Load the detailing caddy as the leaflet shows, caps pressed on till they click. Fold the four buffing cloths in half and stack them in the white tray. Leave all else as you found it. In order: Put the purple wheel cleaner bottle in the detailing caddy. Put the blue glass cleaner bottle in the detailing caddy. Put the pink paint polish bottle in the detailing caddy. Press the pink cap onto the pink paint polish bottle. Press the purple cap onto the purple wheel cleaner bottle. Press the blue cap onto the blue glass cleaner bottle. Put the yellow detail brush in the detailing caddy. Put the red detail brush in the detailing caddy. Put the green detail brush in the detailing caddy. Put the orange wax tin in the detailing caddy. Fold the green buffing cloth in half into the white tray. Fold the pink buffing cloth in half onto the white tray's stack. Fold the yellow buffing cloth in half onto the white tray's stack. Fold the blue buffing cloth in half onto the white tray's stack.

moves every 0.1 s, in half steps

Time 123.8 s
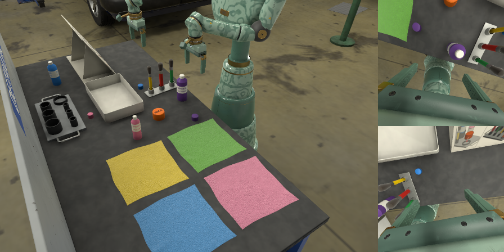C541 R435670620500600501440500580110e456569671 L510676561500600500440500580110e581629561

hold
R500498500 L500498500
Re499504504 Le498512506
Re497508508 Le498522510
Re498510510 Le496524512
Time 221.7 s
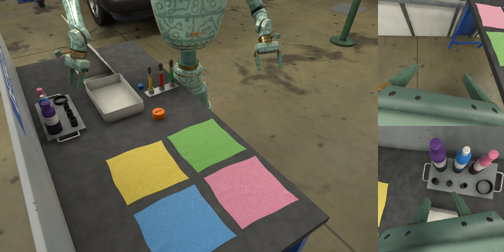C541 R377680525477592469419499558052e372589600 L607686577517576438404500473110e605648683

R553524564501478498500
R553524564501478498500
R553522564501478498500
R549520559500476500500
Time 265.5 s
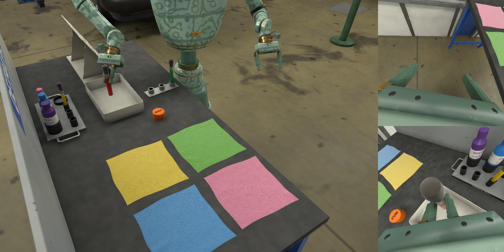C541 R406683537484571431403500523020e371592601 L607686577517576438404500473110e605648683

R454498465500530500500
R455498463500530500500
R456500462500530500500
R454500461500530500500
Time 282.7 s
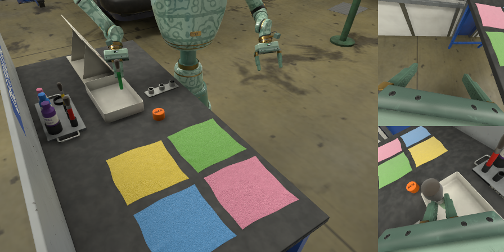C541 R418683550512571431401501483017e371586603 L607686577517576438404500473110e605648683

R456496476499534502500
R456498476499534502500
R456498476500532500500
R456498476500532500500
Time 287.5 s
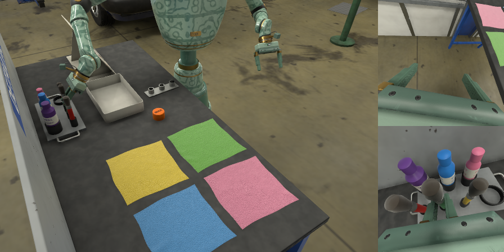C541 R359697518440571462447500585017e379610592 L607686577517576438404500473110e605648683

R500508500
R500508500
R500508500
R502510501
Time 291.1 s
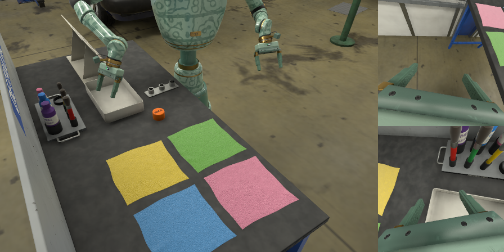C541 R408690526471586457417499555086e378607593 L607686577517576438404500473110e605648683

R583500497512472494500
R583504497512472494500e522524476
R586506497512472496500e525524471
R586510497512472496500
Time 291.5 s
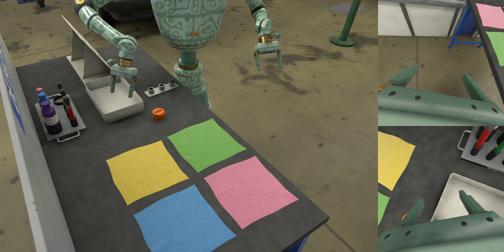C541 R427691525482590461407498536086e382613588 L607686577517576438404500473110e605647683

R586512497512472496500
R583516497512472496500
R583518497512472496500
R582520499512472496500
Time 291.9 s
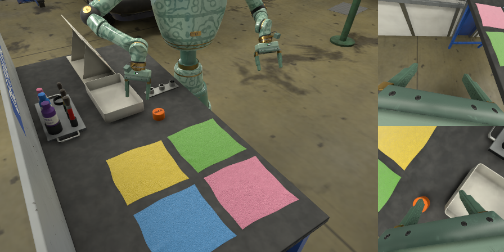C541 R445695524493594467401498516086e390620581 L607686577517576438404500473110e605647683

R576522500512472496500
R574526499512470496500
R566528500512472496500
R555534502511478498500
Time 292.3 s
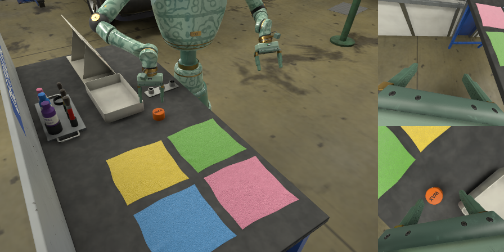C541 R460701524501597475400499494086e400627576 L607686577517576438404500473110e605648683

R543536501508482499500
R529534501506486499500
R516528502504492501500
R508516503502496501500
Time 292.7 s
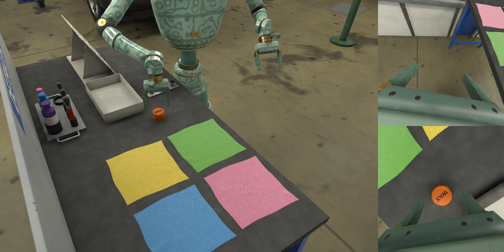C541 R466708525503598480401500485086e407631574 L607686577517576438404500473110e605647683

hold
hold
hold
R500500500
R500502500
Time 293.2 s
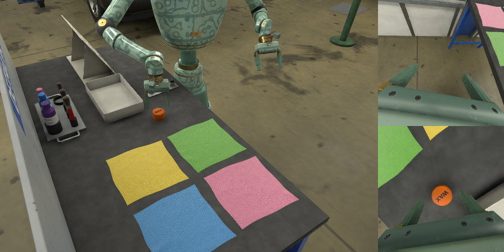C541 R466709525503598480401500485086e408631574 L607686577517576438404500473110e605647683

R500512500
R500524500
R500530500
R498530499
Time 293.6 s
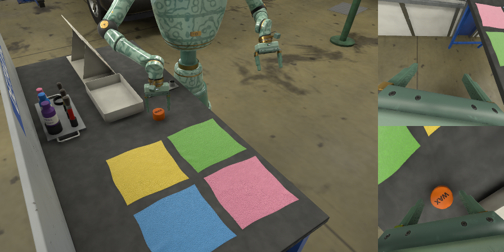C541 R466714525503598480401499485086e409633574 L607686577517576438404500473110e605647683

R500530500
R499528502
R499516502
hold
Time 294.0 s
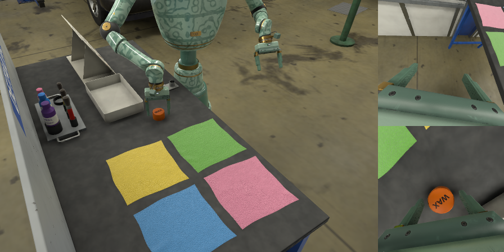C541 R466719525503598480401499485086e411635575 L607686577517576438404500473110e605647683

R500498500500500497500
hold
R500500500500500500500
R500500500500500500494
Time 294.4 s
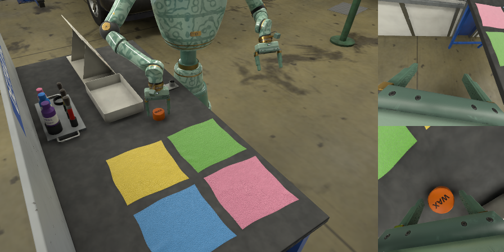C541 R466719525504598480401500485085e411635575 L607686577517576438404500473110e605647683

R500498500500500500500
R500498500500500500494
hold
R500500500500500500494
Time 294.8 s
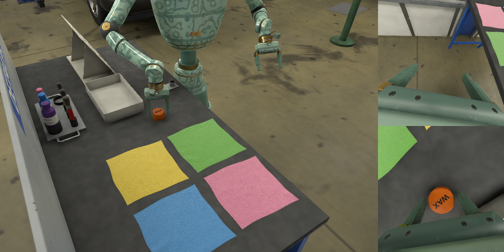C541 R466719525504598480401501485068e411635575 L607686577517576438404500473110e605647683

hold
R499500502500500500494
hold
R500500500500500500494
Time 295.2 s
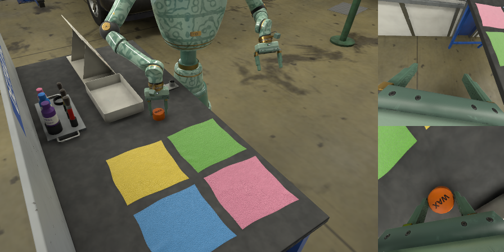C541 R466719525504598480401501485062e411635575 L607686577517576438404500473110e605647683

hold
R500498500500500500494
hold
R500500500500500500494
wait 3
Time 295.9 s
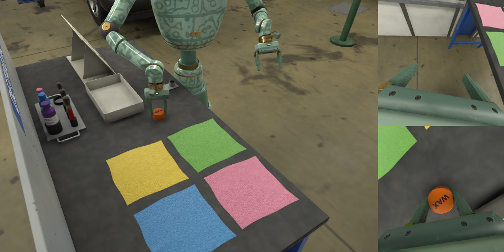C541 R466719525504598480401501485057e411635575 L607686577517576438404500473110e605647683

R500478500
R499454502500502500500
R494430501500506500500e474466489
R489420505500506500500
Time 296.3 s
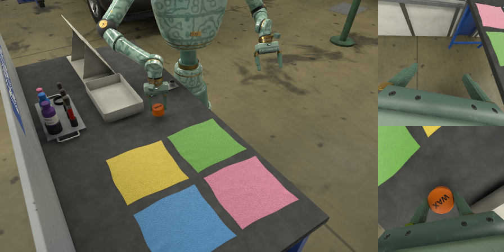C541 R466710525503598479401501487057e407631574 L607686577517576438404500473110e605647683

R477428508500512500500
R461444514500518500500
R441466522502522501500
R423482529502524501500
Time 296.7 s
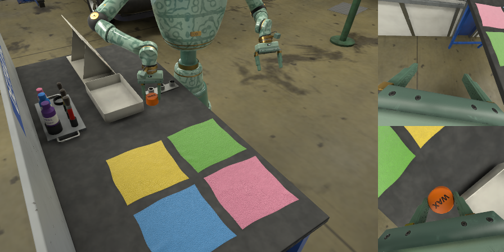C541 R457698528500598479400500499057e398624576 L607686577517576438404500474110e605647683

R415492533500520500500
R414494535500518500500
R415494533500516500500
R415496533500516500500
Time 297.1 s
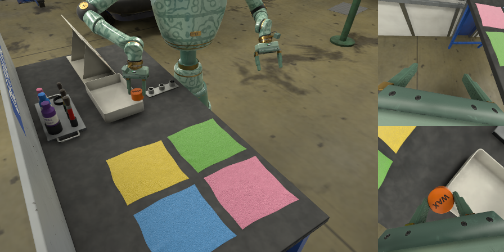C541 R439696535498598479401500513057e385616585 L607686577517576438404500474110e605647683

R415496533500514500500
R417496532500514500500
R415498531502514501500
R417498532502514501500
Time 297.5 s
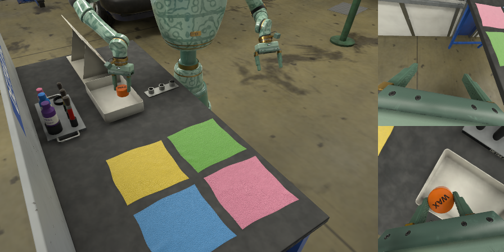C541 R420696542495598480403500524057e376604594 L607686577517576438404500474110e605647683

R415498531500514500500
R415498531500514500500
R413498529500514500500
R413498529500516500500
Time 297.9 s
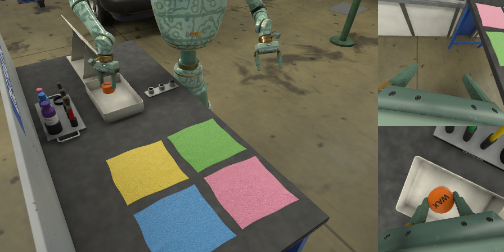C541 R402695548493598480406501535057e372592600 L607686577517576438404500474110e605647683

R413500529502522501500
R413502529502526501500
R415502531500528500500
R417504535500528500500
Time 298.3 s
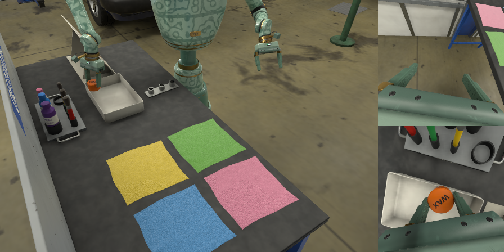C541 R382696555490598482414500551057e371584604 L607686577517576438404500474110e605647683

R417506535500526500500
R415506533500528500500
R414508528500528500500
R415510521500530500500
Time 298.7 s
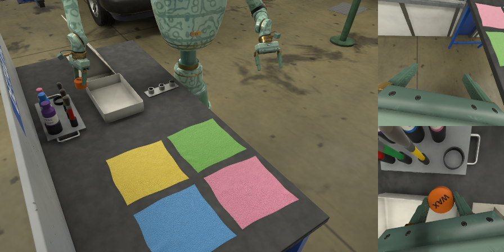C541 R364697561486598485427501568057e370580605 L607686577517576438404500474110e605647683

R417512510502530501500
R423512495502528501500
R427514475500522500500
R434514458499514502500
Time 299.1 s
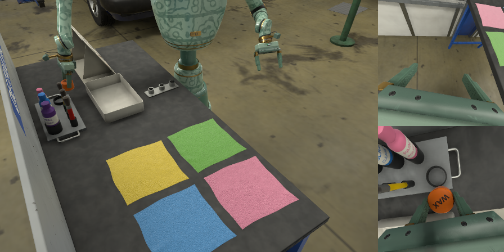C541 R347700560484598488442500582057e370586604 L607686577517576438404500474110e605647683

R448520456499506502500
R462526464
R480528476
R494526488
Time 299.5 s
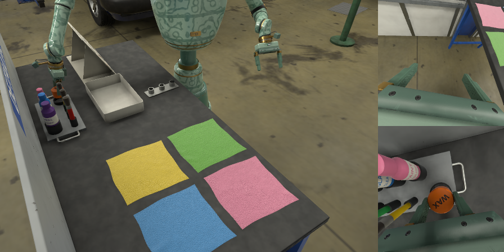C541 R338705553483598488445500583057e372598600 L607686577517576438404500474110e605647683

R501516496
hold
R502500501
hold
hold
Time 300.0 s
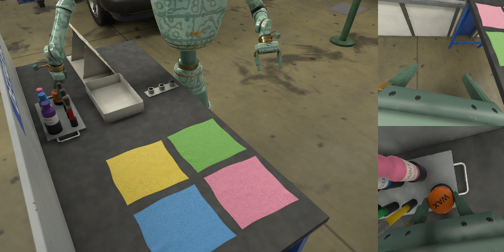C541 R338708552483598488444500583057e373600600 L607686577517576438404500473110e605647683

hold
R500500500
R502502501
R502502501
R500502500
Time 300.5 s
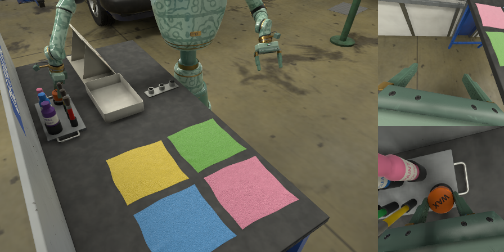C541 R338709552483598488444500583057e373601599 L607686577517576438404500473110e605647683

R500502500
R500504500
R500506500
R500506500
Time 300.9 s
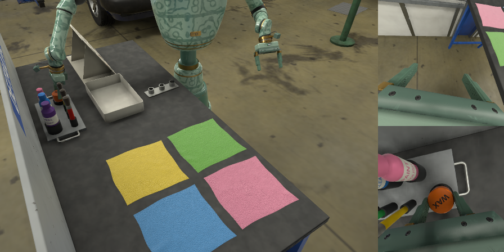C541 R338710552483598488444500583057e374602599 L607686577517576438404500473110e605647683

R502506501
R502506501
R499506502
R500506500
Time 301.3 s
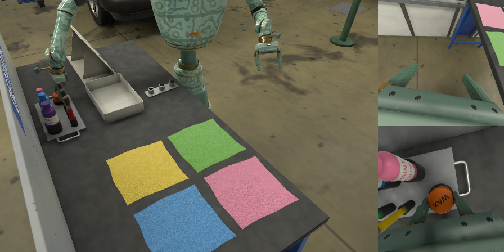C541 R338712552483598488444500583057e374604599 L607686577517576438404500473110e605647683

R500506500
R500506500
R500506500
R500506500
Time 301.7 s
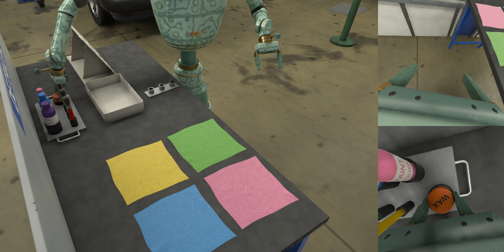C541 R338713552483598488444500583057e375605599 L607686577517576438404500473110e605647683

R500506500
R500506500
R500504500
R502508501
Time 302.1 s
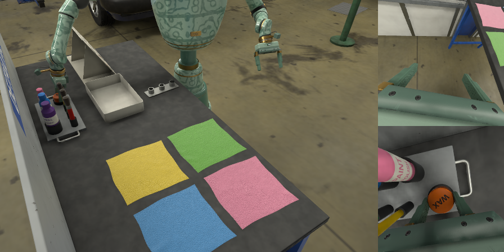C541 R338714552482598488444500583057e375607598 L607686577517576438404500473110e605647683

R502510501
R500500500
hold
hold
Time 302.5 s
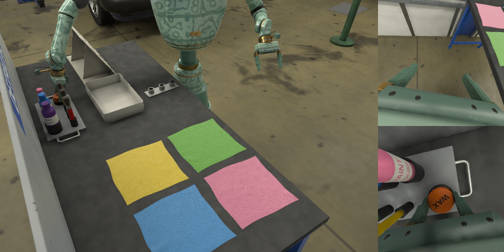C541 R338714552482598488444500583057e375606598 L607686577517576438404500473110e605647683

hold
hold
hold
R502500501501500498515
hold
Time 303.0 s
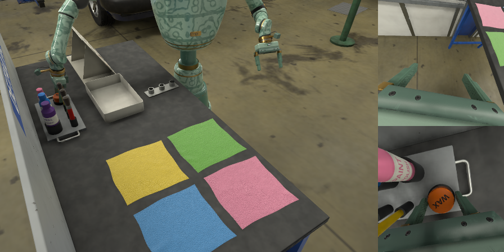C541 R338714552483598489444500583072e375606598 L607686577517576438404500473110e605647683

hold
hold
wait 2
R502478504
R508454510
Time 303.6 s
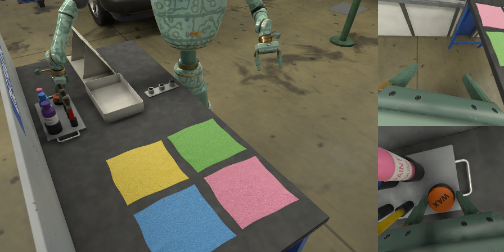C541 R338714552483598489444500583072e374605599 L607686577517576438404500473110e605648683

R521436519
R536428528
R551430538
R561440543
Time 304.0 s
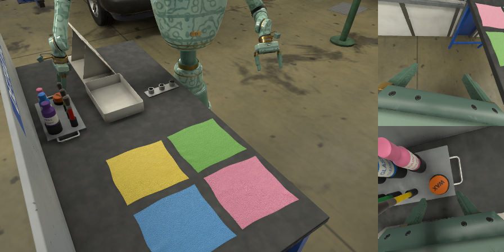C541 R345698558483598488444500583072e371585604 L607686577517576438404500473110e605647683

R563454542500494500500
R564466535501486498500
R562478524501476498500
R559482510501470498500
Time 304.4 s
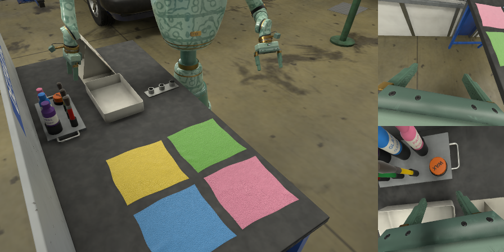C541 R359690565484598487436500577072e371572607 L607686577517576438404500473110e605648683

R563484498501468498500
R564486489504466498494
R564486482503466500500
R569488475503468500494
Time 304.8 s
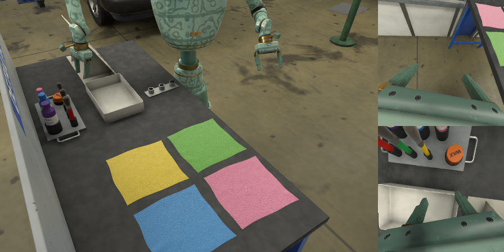C541 R370687564488598486421499561066e372570607 L607686577517576438404500473110e605647683

R573488469501468498500
R573490466501466498494
R572490463503468500500
R574492461503468500494
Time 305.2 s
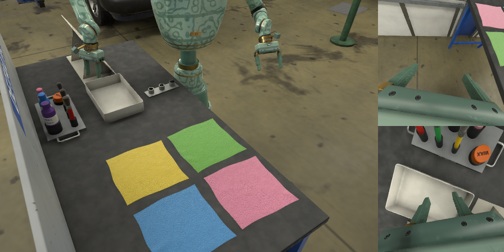C541 R388685556493598484407499537054e371574605 L607686577517576438404500473110e605647683

R574494461501468498500
R574494461501468498494
R571494465501468498500
R569494468501466498500
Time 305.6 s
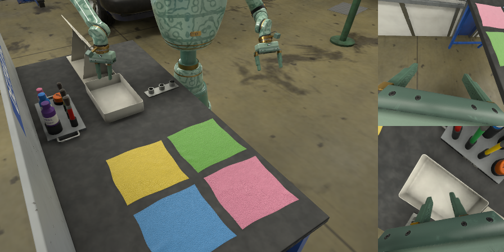C541 R404684548497599485401499513042e371584601 L607686577517576438404500473110e605647683

R566496476501466498500
R565498480503468500500
R562498485502468501500
R560498491502468501500
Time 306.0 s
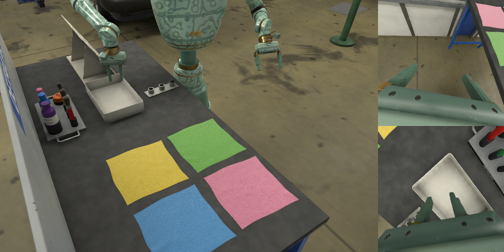C541 R418683543501599486401500488042e373596598 L607686577517576438404500473110e605647683

R558500494502468501500
R559500495502468501500
R558500497500468503500e519538477
R558500497500468503500
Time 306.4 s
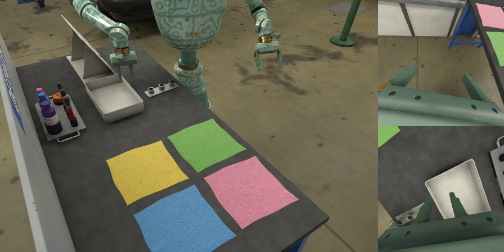C541 R431683542503599488407499464042e377606593 L607686577517576438404500473110e605647683

R558500497502468504500
R557500499503468502500
R556500497502468501500
R557500499500468503500
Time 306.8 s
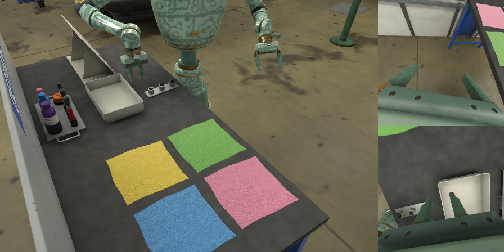C541 R444683541504599490418498442042e383614587 L607686577517576438404500473110e605647683

R559500500500466503500
R556500500500468503500
R556500500502468504500
R555500502503468502500
